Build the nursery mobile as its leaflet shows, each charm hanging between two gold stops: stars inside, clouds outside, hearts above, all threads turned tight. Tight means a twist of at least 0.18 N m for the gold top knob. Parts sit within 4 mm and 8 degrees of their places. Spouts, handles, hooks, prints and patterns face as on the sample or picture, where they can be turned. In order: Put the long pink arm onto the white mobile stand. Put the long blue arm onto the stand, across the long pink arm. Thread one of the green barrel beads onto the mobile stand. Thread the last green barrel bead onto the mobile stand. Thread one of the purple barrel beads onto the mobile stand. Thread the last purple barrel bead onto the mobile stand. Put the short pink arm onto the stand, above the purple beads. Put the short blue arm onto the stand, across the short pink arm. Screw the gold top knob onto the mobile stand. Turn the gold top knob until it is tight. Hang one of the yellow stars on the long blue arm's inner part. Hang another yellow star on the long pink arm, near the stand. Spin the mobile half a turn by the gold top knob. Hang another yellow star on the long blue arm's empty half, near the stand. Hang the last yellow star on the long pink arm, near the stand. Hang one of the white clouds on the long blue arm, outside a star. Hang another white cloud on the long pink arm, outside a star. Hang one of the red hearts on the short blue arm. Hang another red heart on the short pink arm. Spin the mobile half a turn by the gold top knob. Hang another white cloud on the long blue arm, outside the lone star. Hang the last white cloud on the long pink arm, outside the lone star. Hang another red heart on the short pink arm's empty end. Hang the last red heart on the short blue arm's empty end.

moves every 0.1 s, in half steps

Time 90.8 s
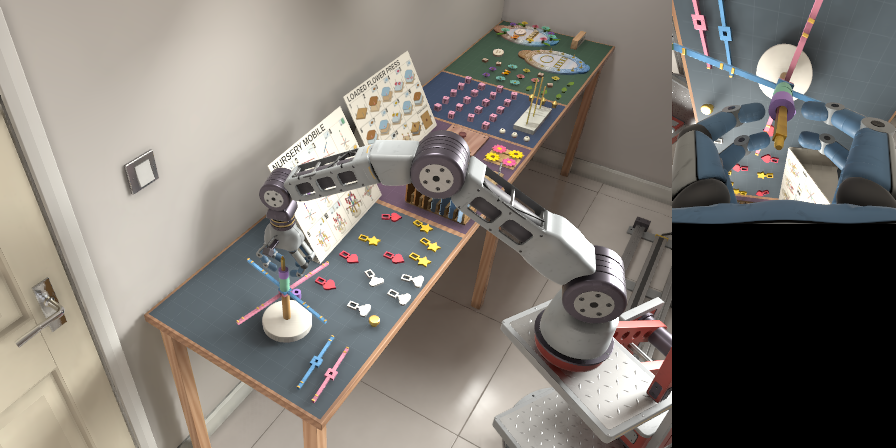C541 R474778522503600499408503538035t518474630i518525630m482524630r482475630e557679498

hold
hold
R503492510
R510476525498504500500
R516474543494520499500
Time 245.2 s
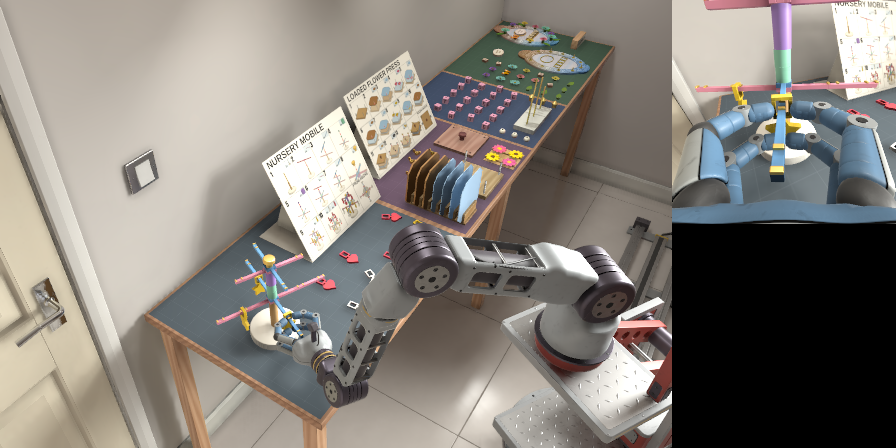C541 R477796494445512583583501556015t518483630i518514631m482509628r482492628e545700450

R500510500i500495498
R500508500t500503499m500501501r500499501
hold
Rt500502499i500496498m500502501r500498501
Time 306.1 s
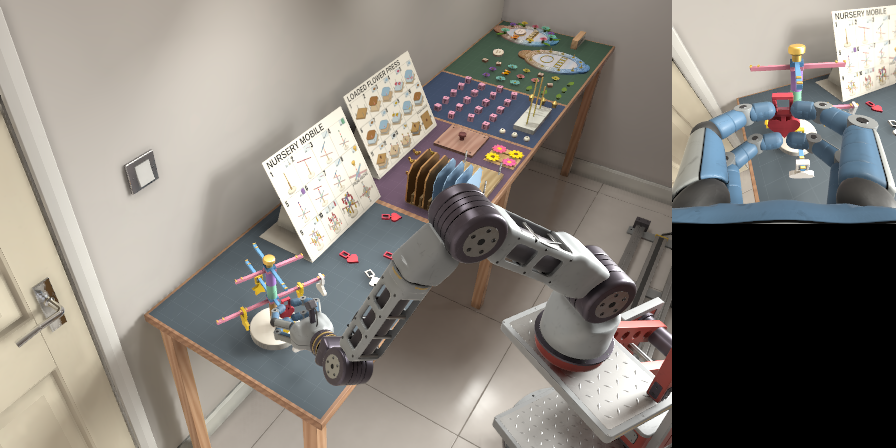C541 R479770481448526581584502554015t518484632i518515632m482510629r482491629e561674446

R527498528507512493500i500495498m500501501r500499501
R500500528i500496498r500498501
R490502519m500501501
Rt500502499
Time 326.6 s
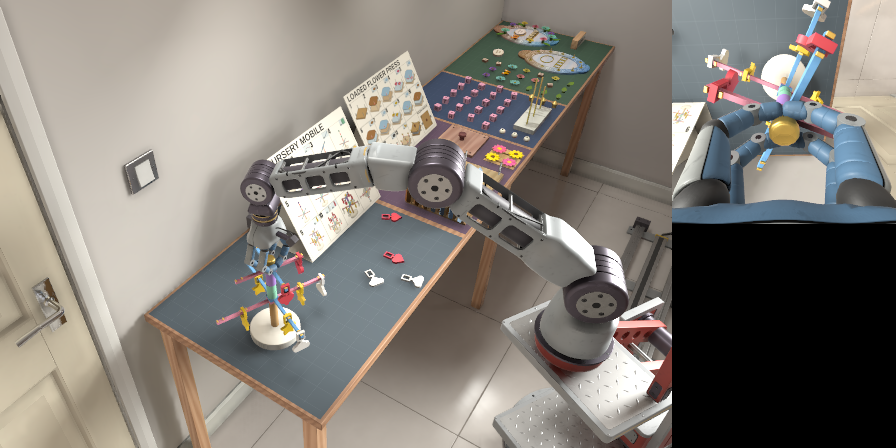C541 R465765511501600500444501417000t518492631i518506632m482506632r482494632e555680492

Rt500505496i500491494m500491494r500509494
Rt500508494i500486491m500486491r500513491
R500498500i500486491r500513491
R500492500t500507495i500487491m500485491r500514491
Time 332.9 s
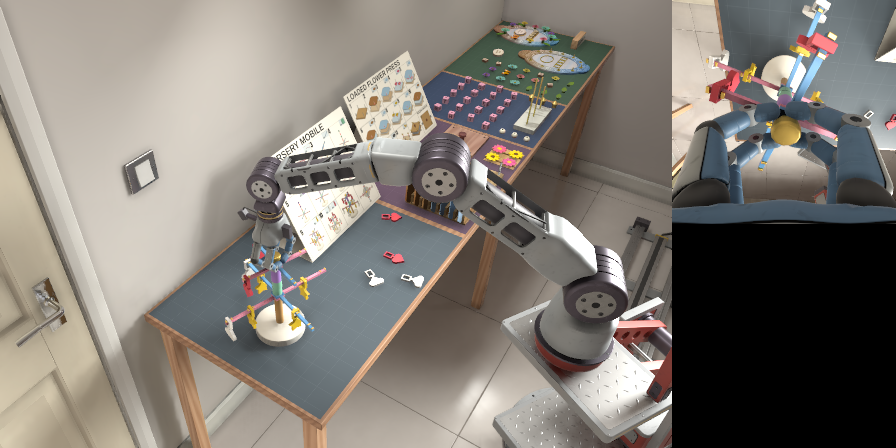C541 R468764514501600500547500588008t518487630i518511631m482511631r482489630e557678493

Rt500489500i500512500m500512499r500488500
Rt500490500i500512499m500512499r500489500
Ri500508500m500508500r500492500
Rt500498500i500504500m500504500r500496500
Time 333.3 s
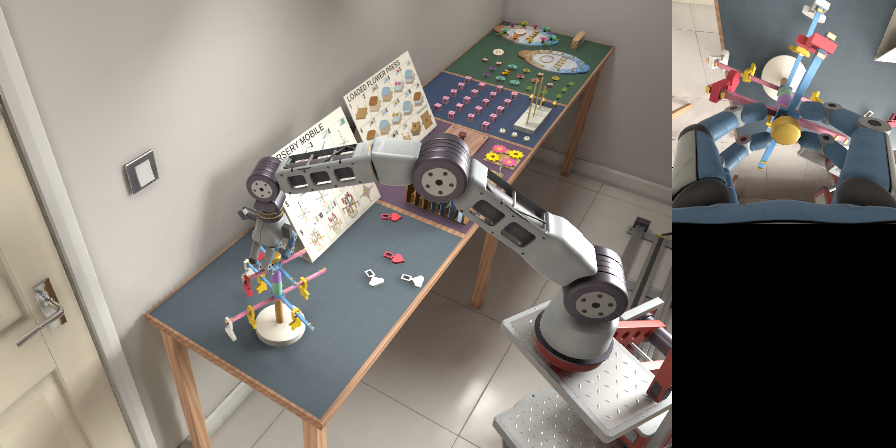C541 R468764514501600500547499588030t518476630i518523630m482523630r482478630e557678493

hold
R502498500t500501500i500499500m500499500
R500484498t500501500
R500470498r500501500
R500462498
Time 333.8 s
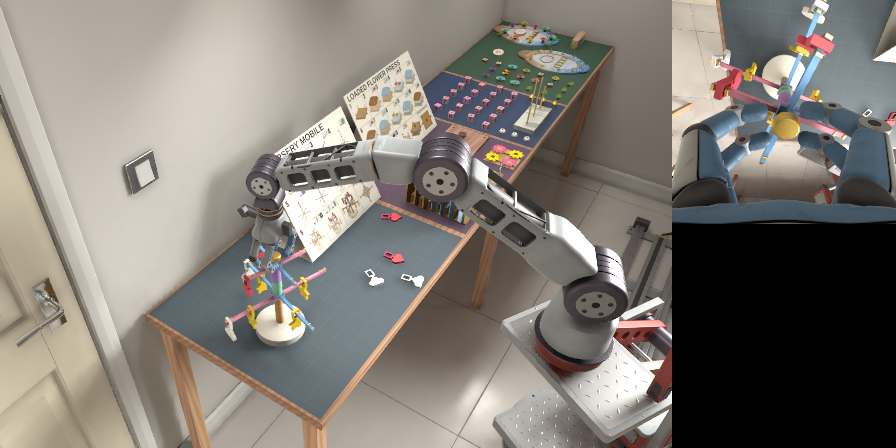C541 R468761513501600500547499588030t518477630i518523630m482523630r482477631e558677493

R500464500t500501500i500499500m500499500
R500476500
hold
hold
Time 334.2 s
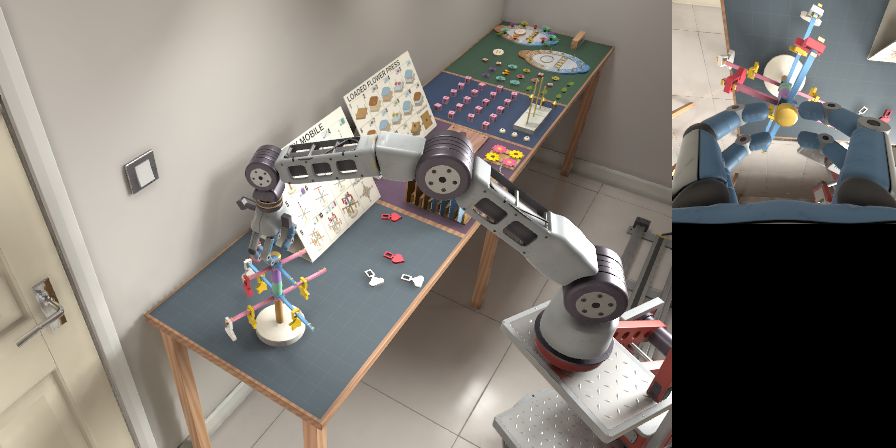C541 R468756513501600500547499588028t518478630i518522630m482522630r482478630e558676492

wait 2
R502494524498508502500
R509490551495516507500
R524500586493526509500
R539518603493530509500
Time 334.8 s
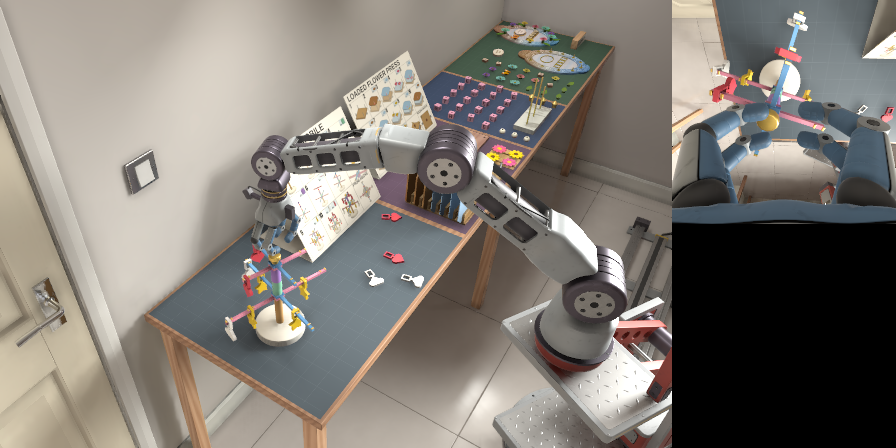C541 R469755520498600498553503585028t518478630i518522630m482522630r482478630e561674497

R556548605494528503500
R571568596495526494500
R580584583495522488500
R587588575495520488500
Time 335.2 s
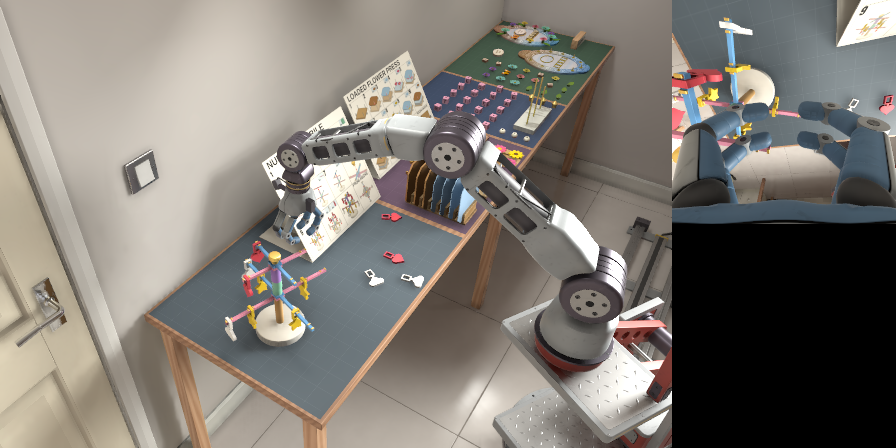C541 R483768542499600494570505571028t518478630i518522630m482522630r482478630e565674508

R592592566495518488500
R598592558495518486500
R599594551495518486500
R600594545493518489500
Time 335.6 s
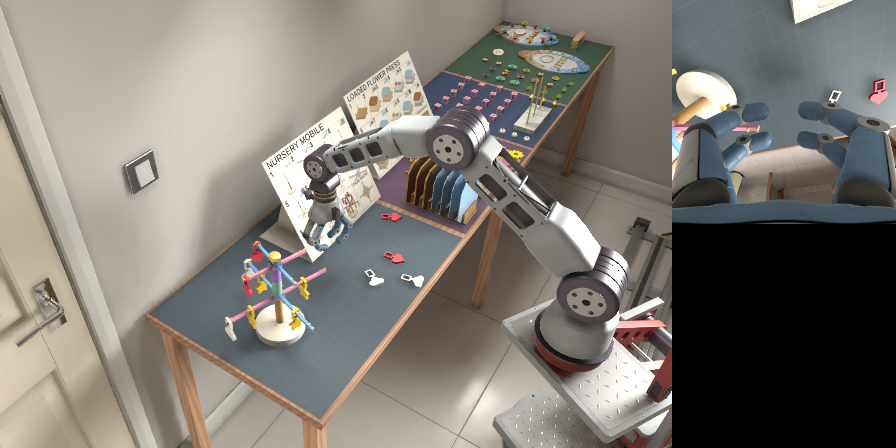C541 R503787554506599489579502562028t518478630i518522630m482522630r482478630e569676518

R600596537491518489500
R599596529491518491500
R590588520491516491500
R580574515491512493500
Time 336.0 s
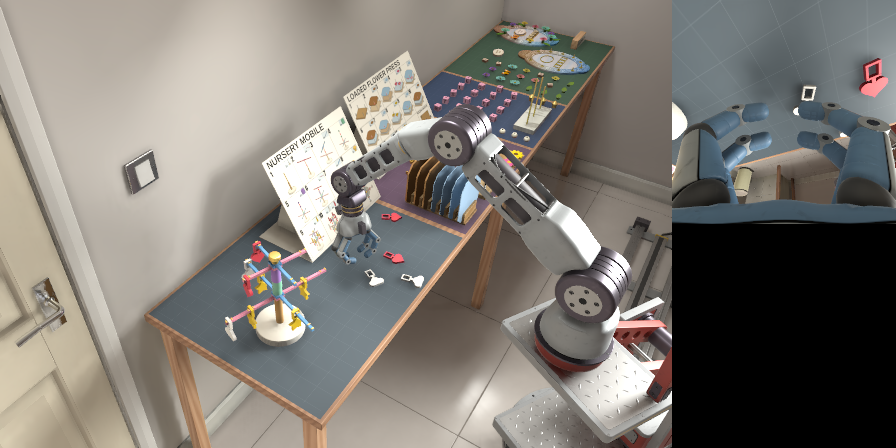C541 R523805560511598482586500551028t518478630i518522630m482522630r482478630e572681528

R561558507493510495500
R545540504496508496500
R522520502
hold
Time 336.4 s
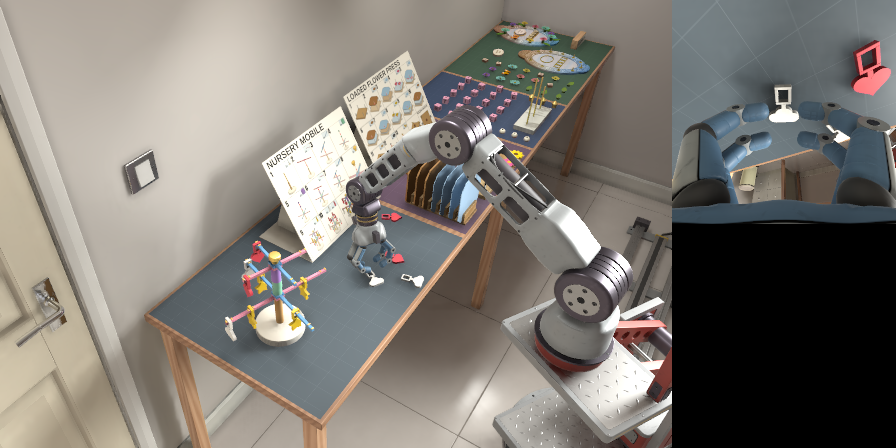C541 R532814561513597478589499546028t518478630i518522630m482522630r482478630e573684533

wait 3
R500500500
hold
hold
R500518496500500502500
R501536492
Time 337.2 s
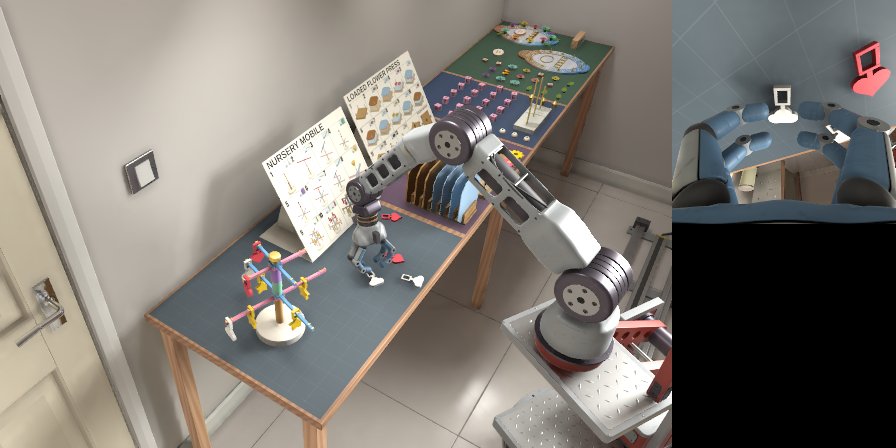C541 R532814561513597478589499547028t518478630i518522630m482522630r482478630e573684533

R503544490
R503538492
R503524494
R502510498
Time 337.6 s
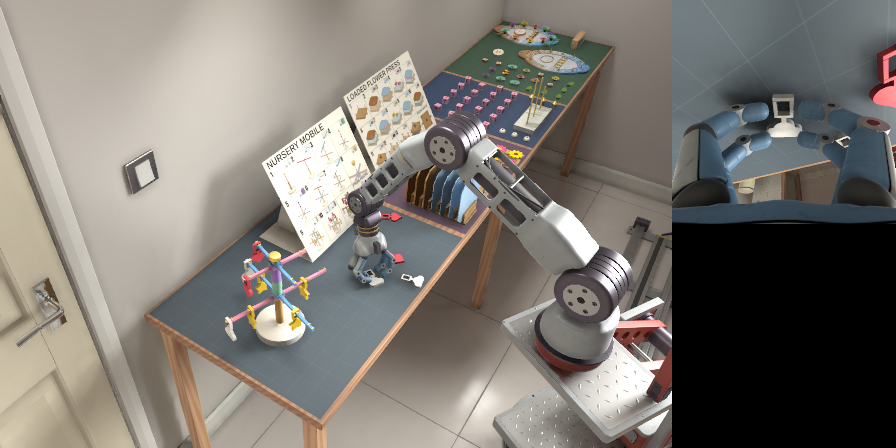C541 R533823559512597478588500547028t518478630i518522630m482522630r482478630e571688534

hold
hold
Rt500503500i500497500m500497500r500503500
Rt500506500i500495500m500496500r500505500
Rt500504500m500496500
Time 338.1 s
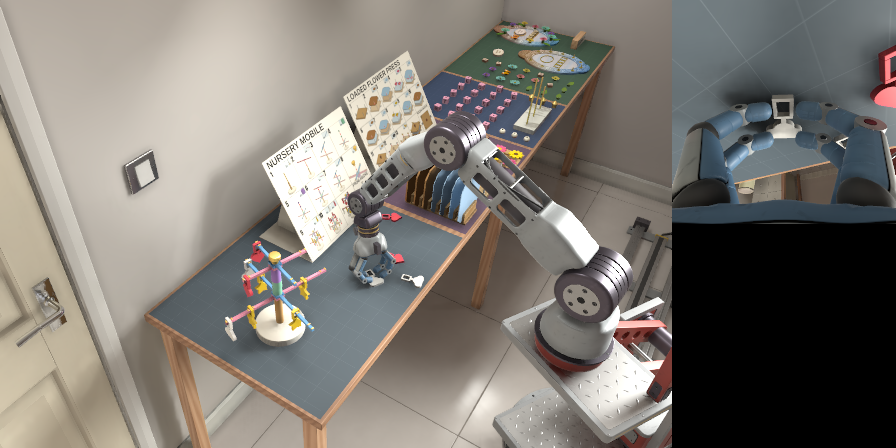C541 R533823559512597478589500547021t518482630i518519630m482519630r482481630e571688534

Rt500503500i500495500m500496500r500505500
Rt500502500i500495500m500496500r500505500
Rt500503500m500496500
Rt500499499i500499499m500499500r500501499
Rt500501498i500496497m500498498r500503498
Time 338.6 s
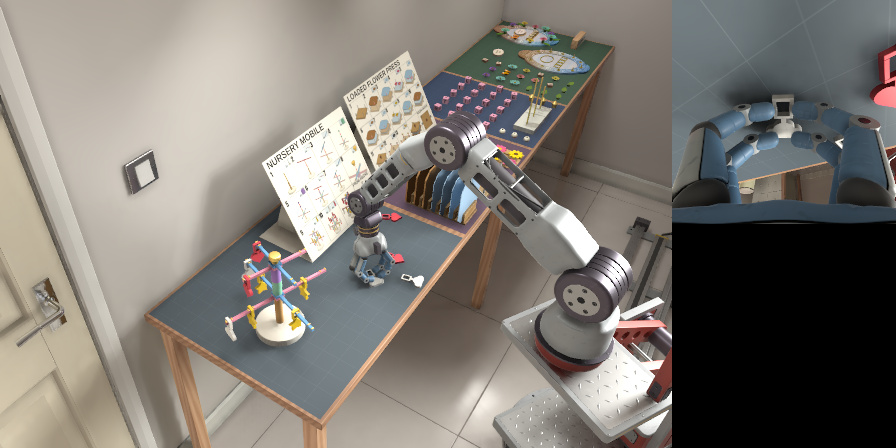C541 R533823559512597478589500547016t518483631i518516631m482515630r482486630e571688534

R498490500i500495497m500497498r500503498
R496468500t500504499i500495498m500496498r500504498
R500456478496498498500i500495499r500503499
R510462433490496497500m500498500
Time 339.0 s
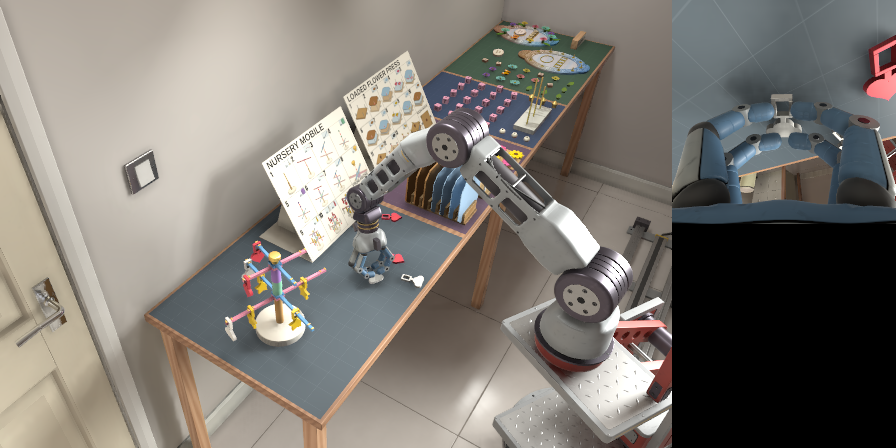C541 R533818558512597477588500547015t518483630i518515630m482512628r482489628e572685533

R522476392484496495500t500503499i500496499m500500501r500500501
R531482373482496496500t500502499m500501501r500499501
R539486370481496494500
R547486369481496492500
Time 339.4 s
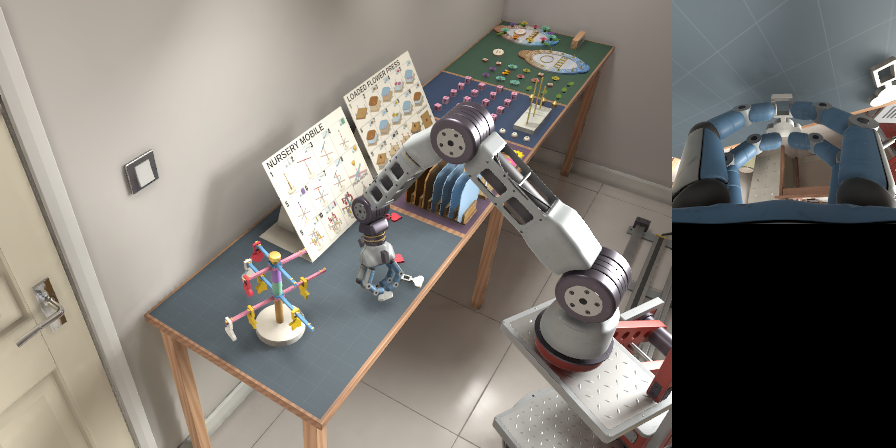C541 R537814538515594468587502549015t518483631i518515631m482512629r482490629e572676524

R551486369481496494500t500503498
R551486369484496495500t500505498i500494498m500498500r500502500
R547492369488498497500i500493497m500497499r500503499
R542502368494498499500
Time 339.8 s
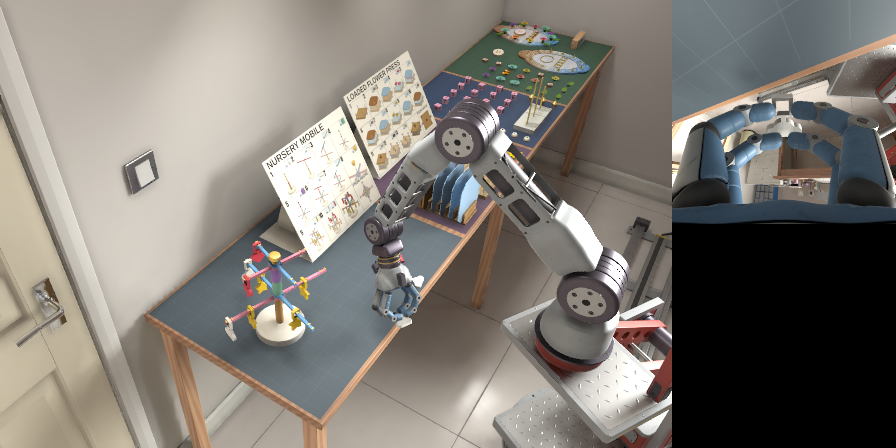C541 R549811508520588458586504551015t518484631i518515631m482510629r482491629e572669514

R534518366506498503500
R528536365521498510500i500493497
R522548386531496515500
R515550416540496519500
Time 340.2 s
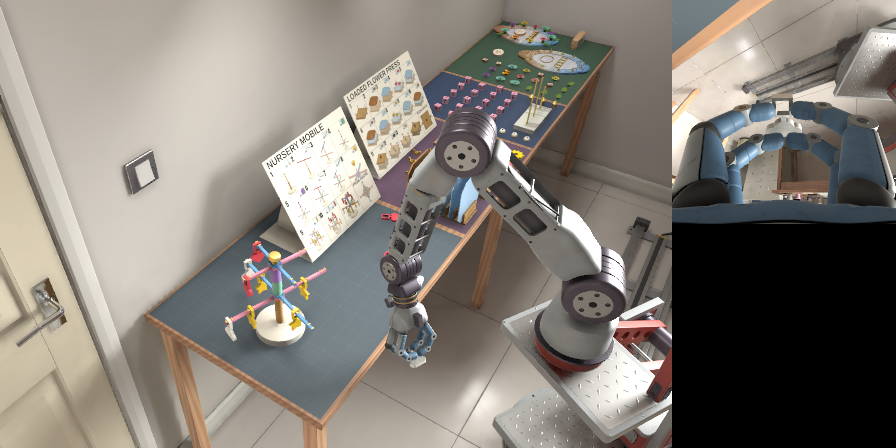C541 R555817482516594470585503553015t518484631i518515631m482509628r482492628e567666495

R506542451542496520500m500500501
R500530474536496519500t500504498i500494497m500501501r500499501
R495520492529496515500t500503498i500495497m500502501r500498501
R494514499527496514500
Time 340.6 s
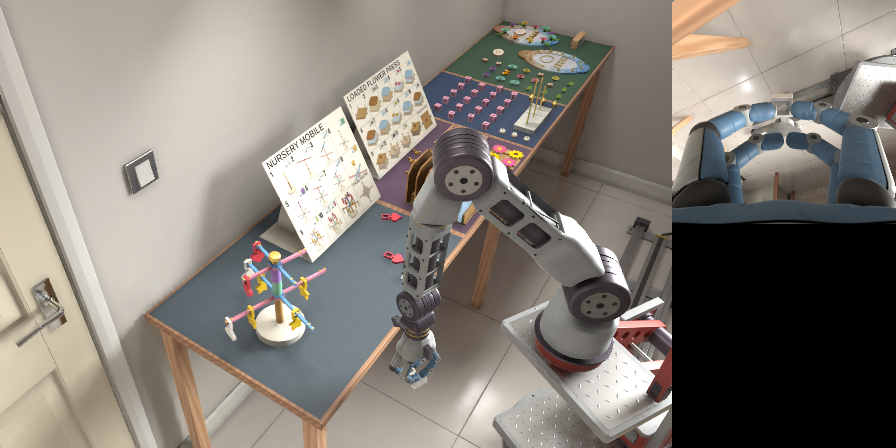C541 R555824476504600495583500556015t518484631i518515631m482510629r482491628e563667479

R492510499529496515500i500495498r500498501
R490506501530494517500
R482498506536492521500
R473488510547490528500r500501500
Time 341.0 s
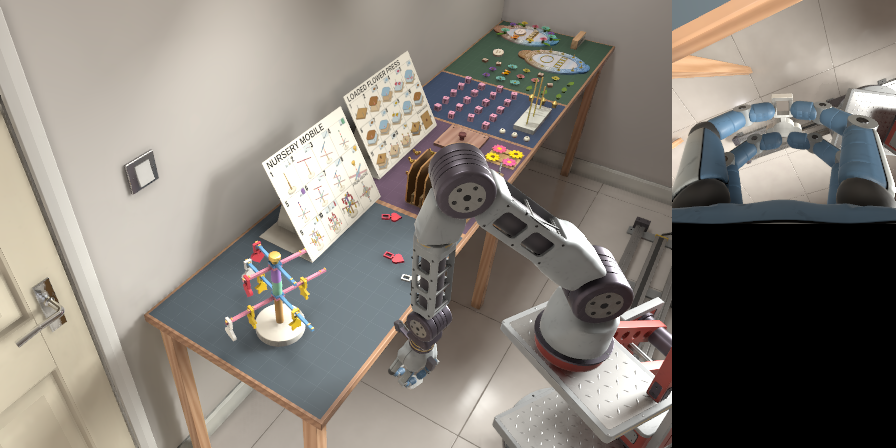C541 R553825477492598516581497559015t518484631i518515631m482511629r482490629e562669468

R455476512557488535500
R433460512562486543500
R412446506562486547500
R395438495558488547500i500494497m500499500
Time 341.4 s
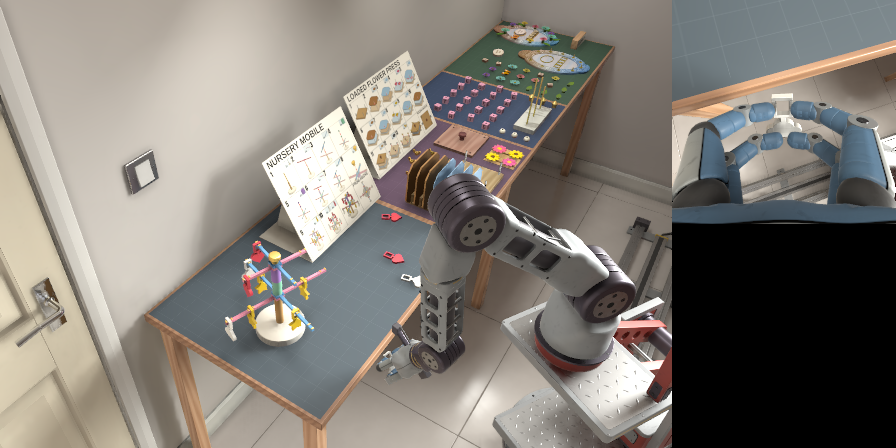C541 R540818481464578550576494564015t518484631i518515631m482511629r482491629e561673449

R384440484550492546500t500504498
R378444479542498542500i500493496r500501499
R382446478536502539500
R394448477531504535500
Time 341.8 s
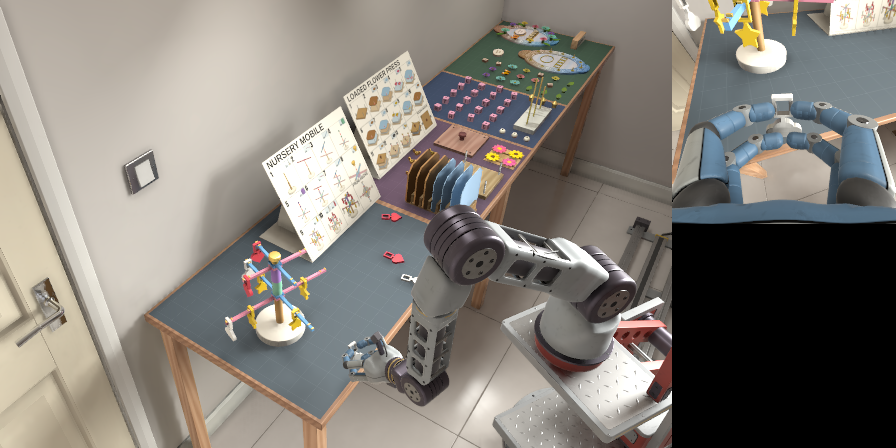C541 R515805478444546569576496565015t518484631i518515631m482510629r482491629e559681438

R410454482527504530500i500494497
R427462492522504524500
R444474507516504517500r500499501
R464488519t500503499m500501500
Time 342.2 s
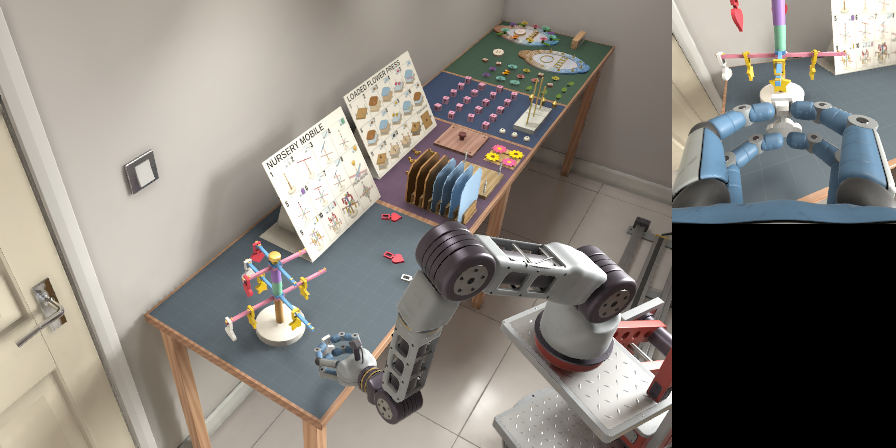C541 R500797476440525576579499562015t518484631i518515631m482510629r482491628e556688436

R480496520i500495497
R491500513
hold
hold
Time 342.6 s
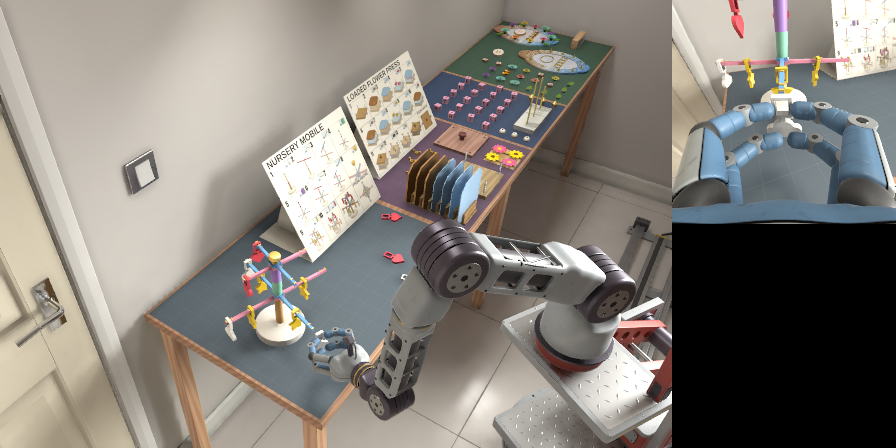C541 R497796479440524576579500562015t518483632i518514631m482511629r482491629e555688439

hold
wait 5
R495500507498496500500
R487500515
R480498526498496500500
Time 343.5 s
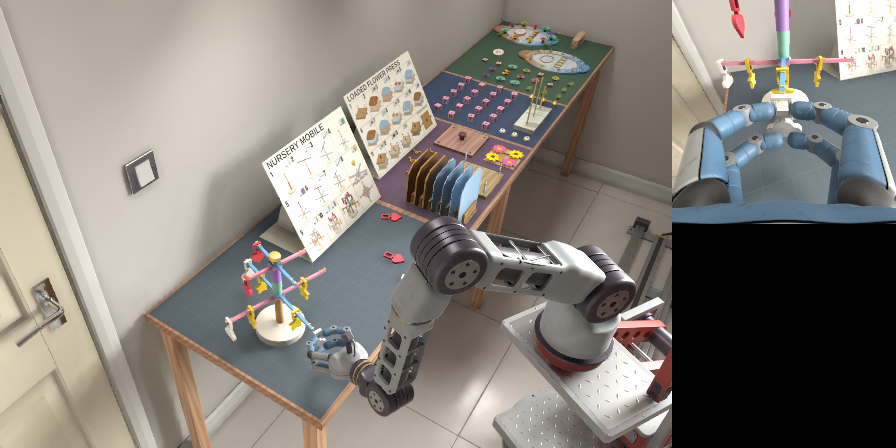C541 R495796481439525575577500563015t518483632i518514631m482511629r482491629e554688440

R476500528
R480500526
R485502517
R493504509
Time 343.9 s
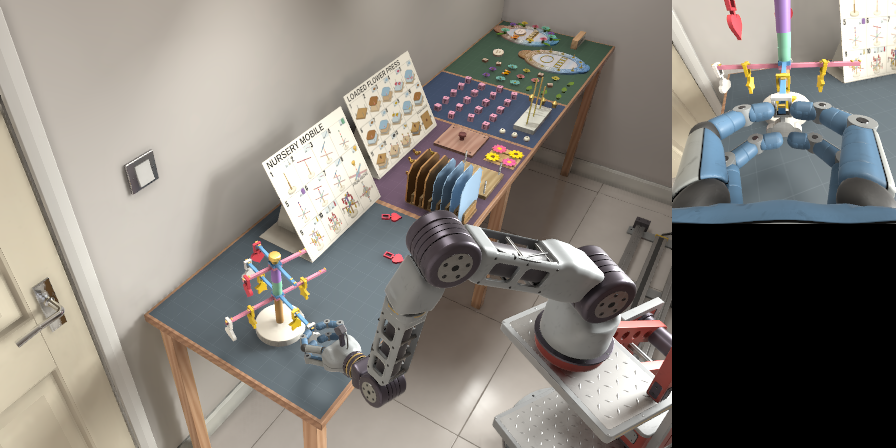C541 R492796485438525574577501564015t518483632i518514631m482511629r482491629e553688445

R498506502
R500508500
R500508500
Rt501504498i499496499
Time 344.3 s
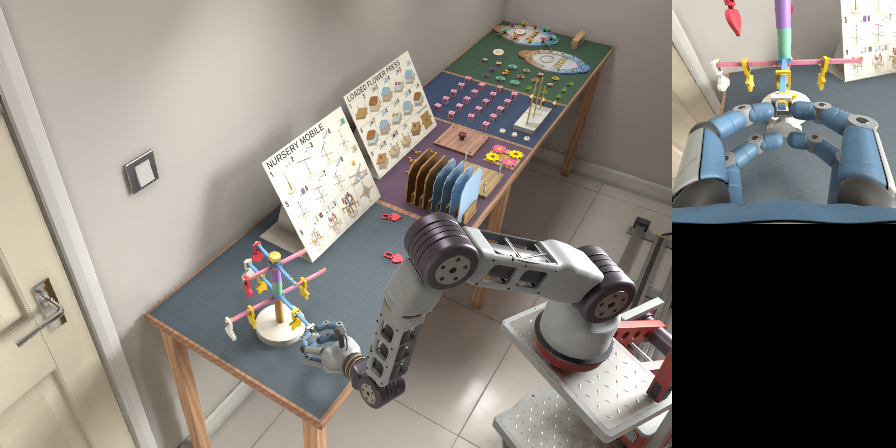C541 R492798485438525574577500564015t518483632i518514631m482511629r482491629e552689445

hold
hold
hold
Rt500502498i500496498
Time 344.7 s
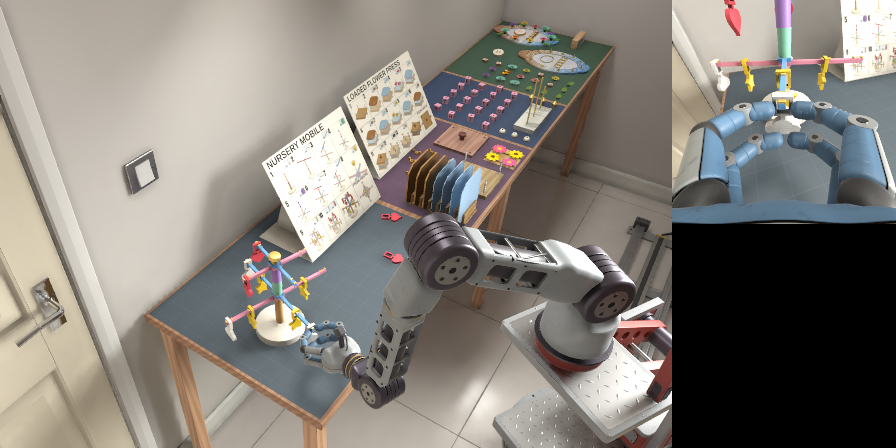C541 R492798485438525574577500564015t519484631i518515632m482511629r482491629e552690445

Rt500501499i500499499
Rt500499500i500501500
Rm500501500r500499500
Rt500498500i500501500m500502500r500498500
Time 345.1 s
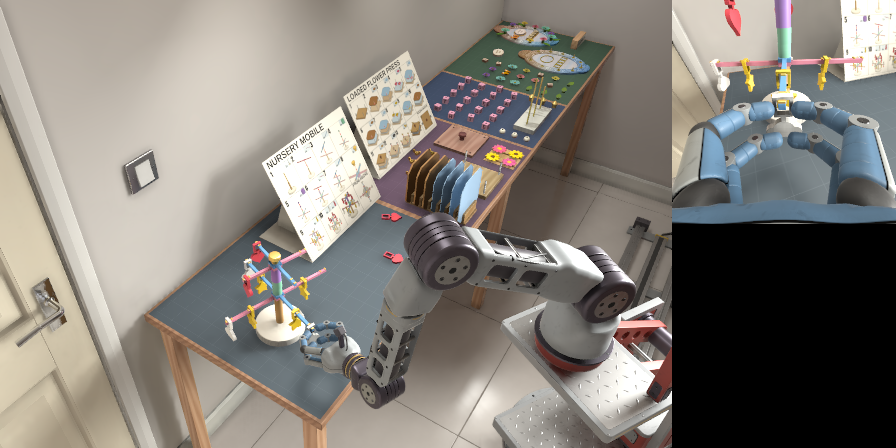C541 R492798485438525574577501564016t519483631i518515632m482511629r482490629e552690445

Rt500497500i500503500m500506501r500493501
Rt500494499i500506499m500509501r500489501
Ri500507499m500509501r500489501
hold
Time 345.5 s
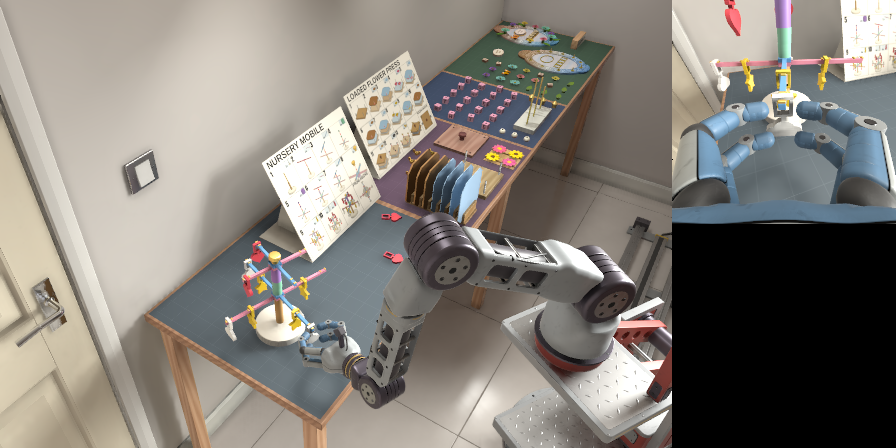C541 R492798485438525574577501564028t519477630i518521631m482520630r482480630e552690445

hold
Ri500501500
Rt499501500
R502500496
R515496483
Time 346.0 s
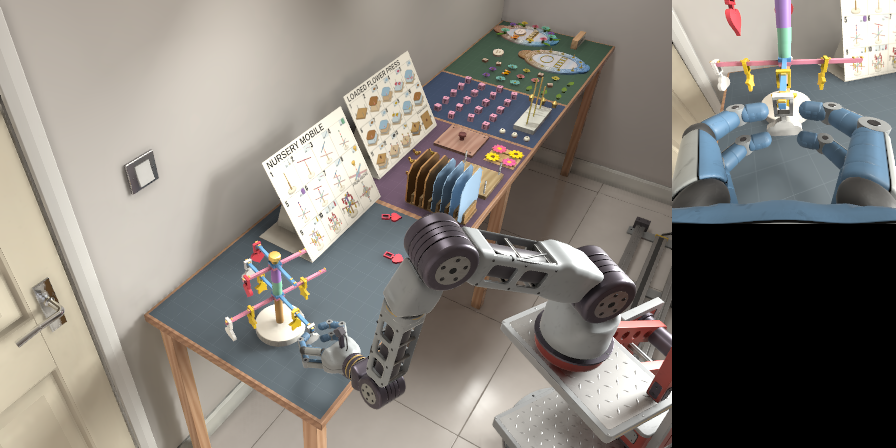C541 R492798485438525574577501564029t518478630i518523631m482522630r482478630e552690445

R526492472500498500500
R530476479497486492500
R528466501490472483500
R533462535483458469500
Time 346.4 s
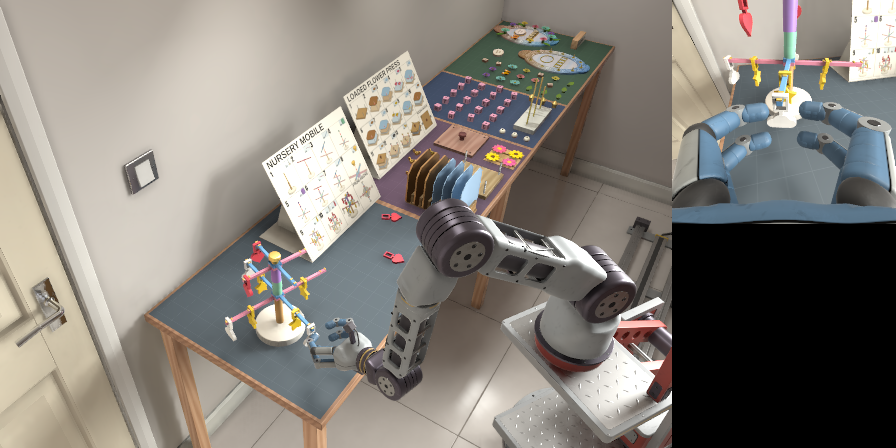C541 R497793482431533565568498573029t518478630i518523631m482522630r482477630e557681445

R544476562478450458500
R562502583467458449500
R574530590457476444500
R579546593450496440500
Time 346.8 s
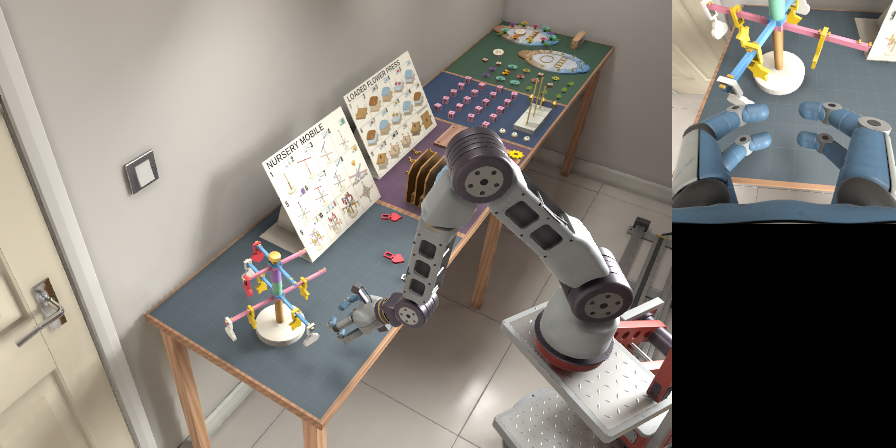C541 R510796497437569536547498588029t518478630i518523631m482522630r482477630e569661471

R576546592451508442500
R565534581453514450500
R558520567458516458500
R549508554463516465500
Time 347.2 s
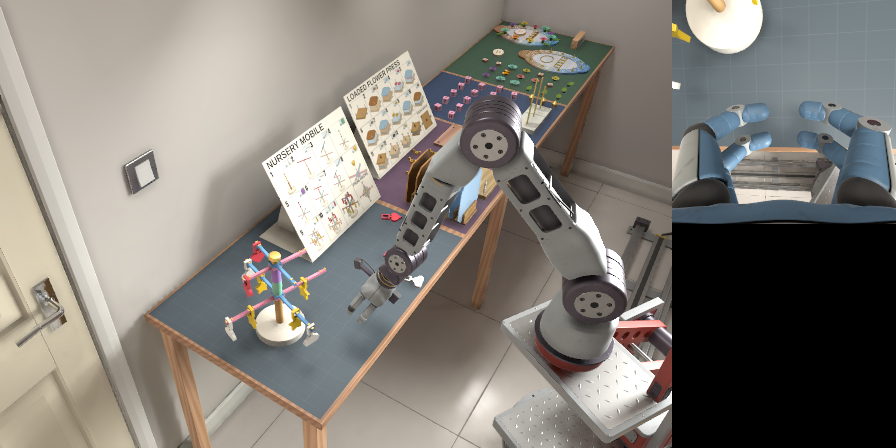C541 R524802512467593515556507582029t518478630i518523631m482522630r482477630e577656491

R546502548467512469500
R549498552469508471500
R558498561469504469500
R572500582471498464500
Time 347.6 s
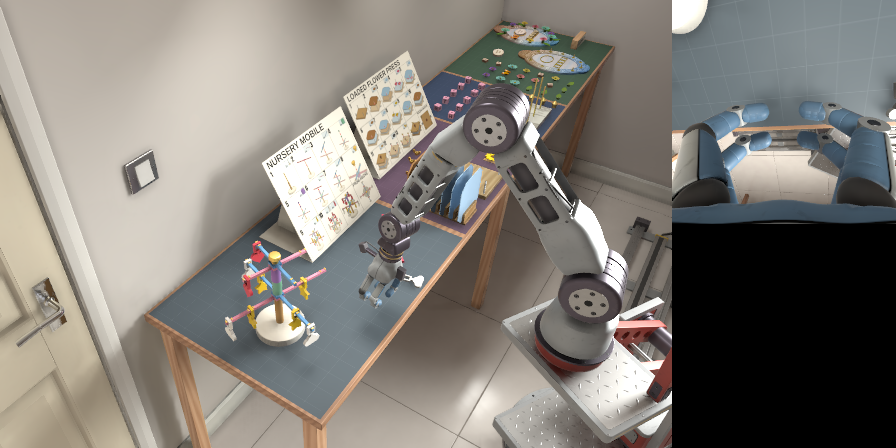C541 R535802523487599495563512577029t518478630i518523631m482522630r482477630e582656503

R583508601475490462500
R583524615485478465500
R572542614495468468500
R560550605502464476500
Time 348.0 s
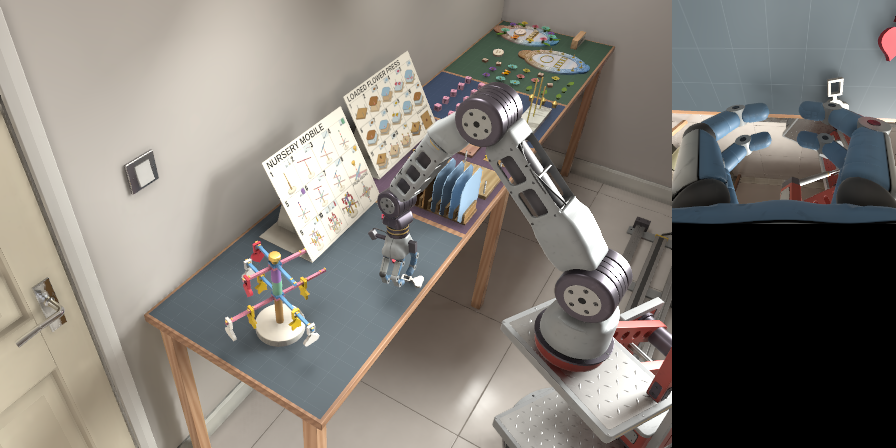C541 R551807545512598486551506586029t518478630i518523631m482522630r482477630e583664520

R550546590504466480500
R538536569503474486500
R526526548503482490500
R514514525
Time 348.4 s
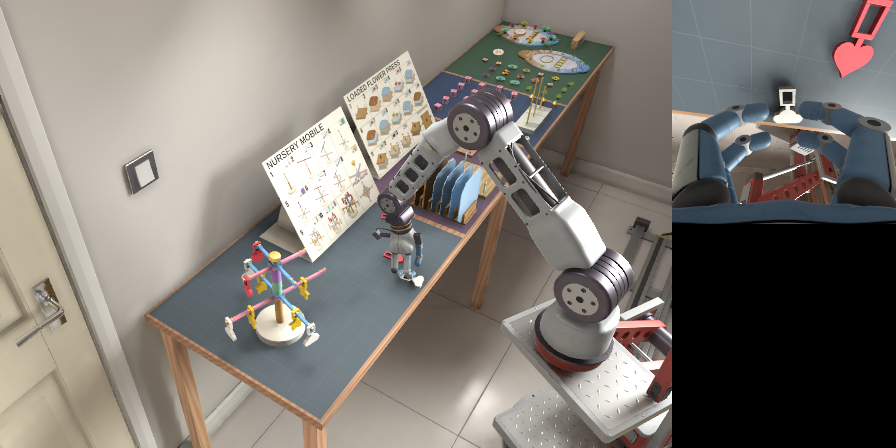C541 R559814558523597490537501593029t518478630i518523631m482522630r482477630e581672530

R505506508502496498500
hold
hold
hold
hold
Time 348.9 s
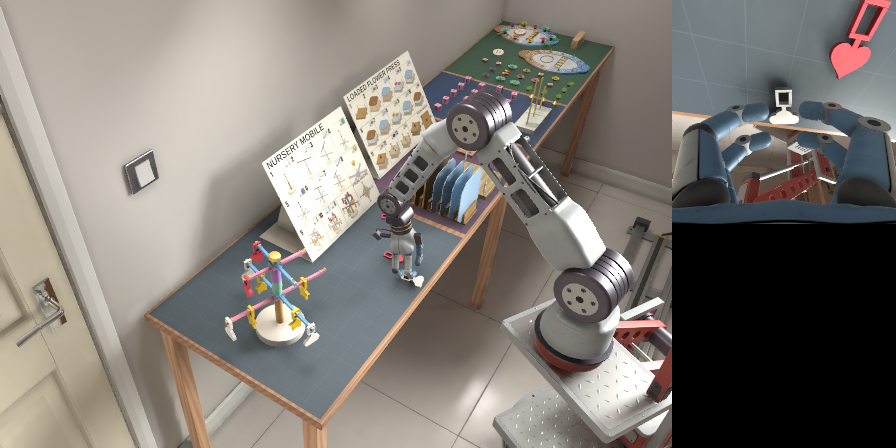C541 R559814559523597490537501593029t518478630i518523631m482522630r482477630e581673530

hold
R504516498500502500500
R510534495
R512544495
R510538495502500500500
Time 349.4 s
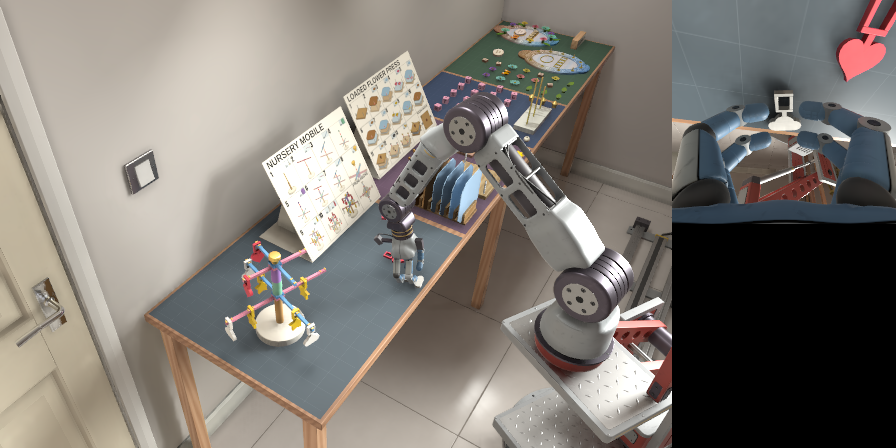C541 R561820558523597490537501593029t518478630i518523631m482522630r482477630e580676532

R506524497
hold
hold
hold
Rt500503500i500496500m500497500r500503500
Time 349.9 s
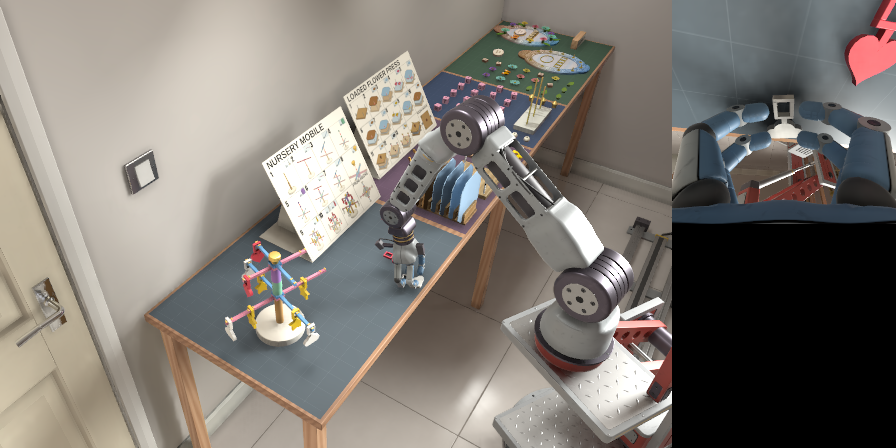C541 R561823558523597491537500593029t518478630i518523631m482522630r482477630e579678533

Rt500505500i500495500m500495500r500505500
Ri500495500
Ri500495500m500495500r500505500
Rt500502500i500495500m500495500r500505500
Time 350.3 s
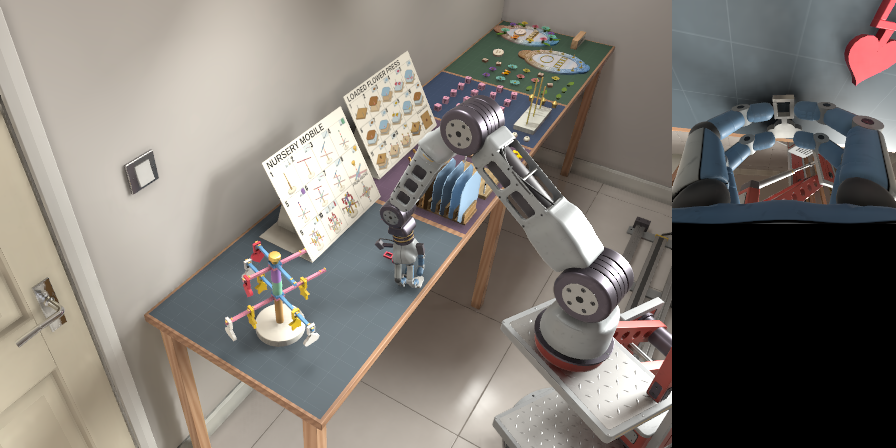C541 R561823558523597491537500593020t518482630i518518631m482518630r482482630e579678533

Rt500502500i500495500r500505500
Rt500498500i500499499m500499500r500501500
Rt500500499i500496498m500498499r500502499
Rt500502499i500495497m500497498r500503498
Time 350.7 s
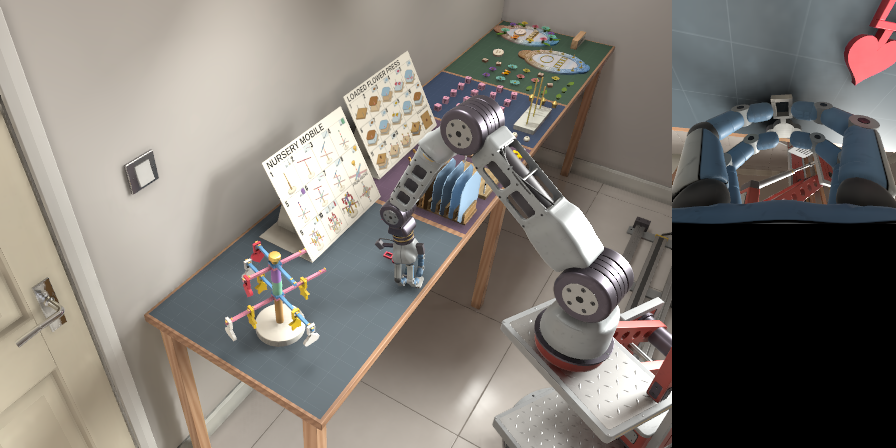C541 R561823558523597491537500593017t518482630i518515630m482514630r482486630e579677533

hold
R496490500t500504499i500495498m500496498r500504498
R490470503498500500500i500494498m500497499r500503499
R470454501491494507500t500505498
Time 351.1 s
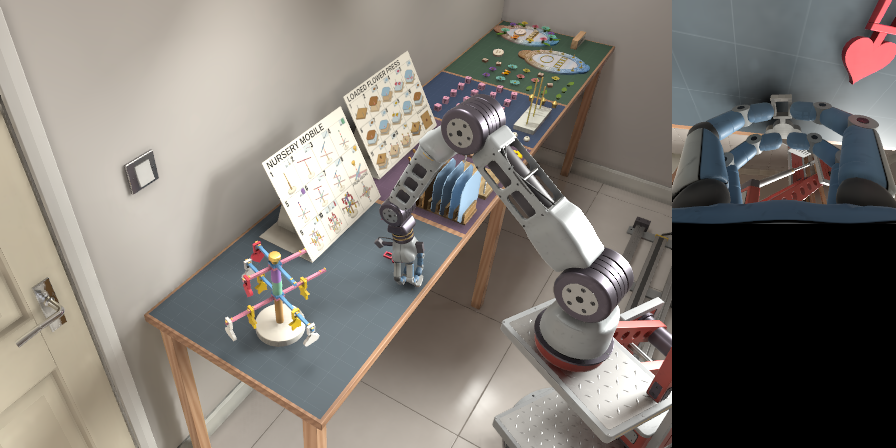C541 R560820558523597490537500593015t518483631i518514630m482510628r482490628e579676532

R439450495478484520500t500504498i500495498m500499500
R413456488467476533500m500500501r500499501
R402464481460470544500r500500501
R402470477461464554500i500494497m500499500
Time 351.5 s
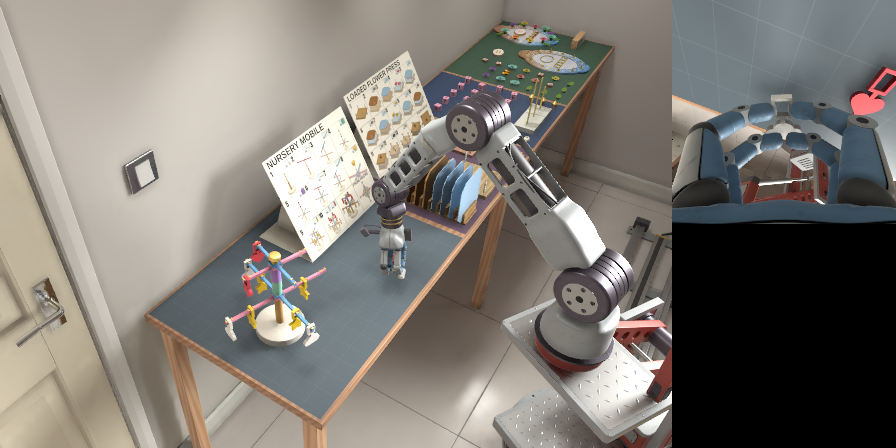C541 R545811555507596473521525595015t518483631i518514631m482509629r482490629e581674532

R408474476463464562500r500501499
R412476480470466567500r500501499
R416476485476468572500
R423476489483472576500
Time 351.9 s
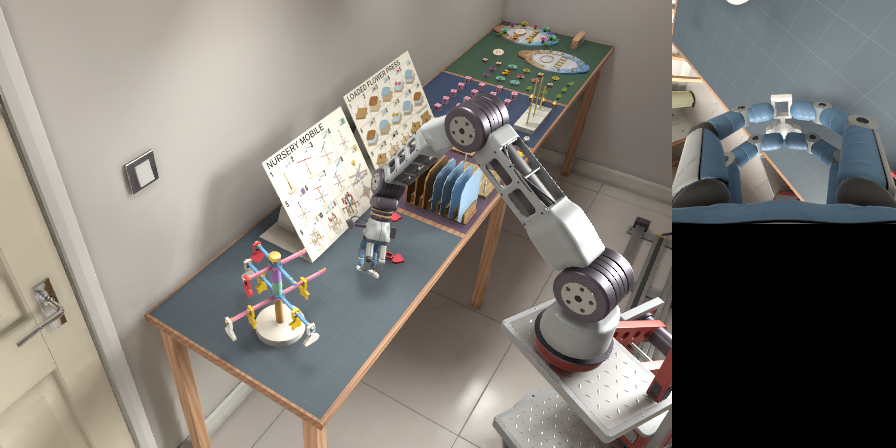C541 R526806550476584451482545587015t518483631i518514631m482508628r482491628e582679537

R429476494489476579500
R439478493493480581500
R451482492495484581500
R467488489497488579500
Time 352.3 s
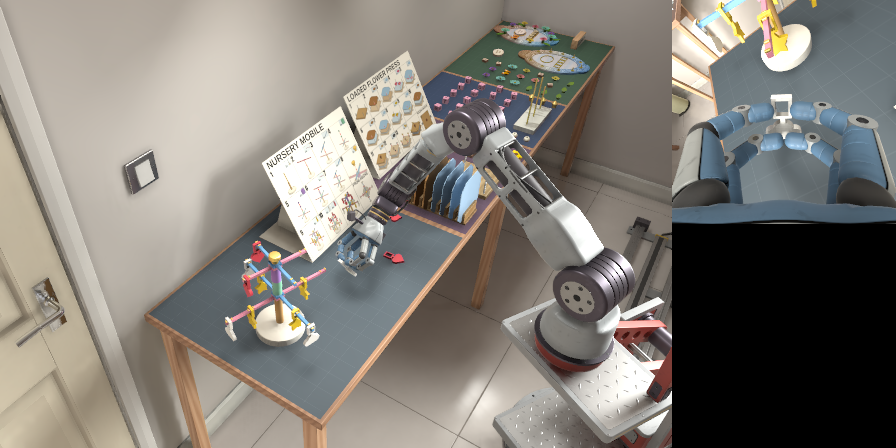C541 R512800548444558441448531579015t518483631i518514631m482508628r482491628e582685543

R481494488498494572500
R489496485500498562500
R484496483500502550500
R478498482501504532500m500501500r500499500
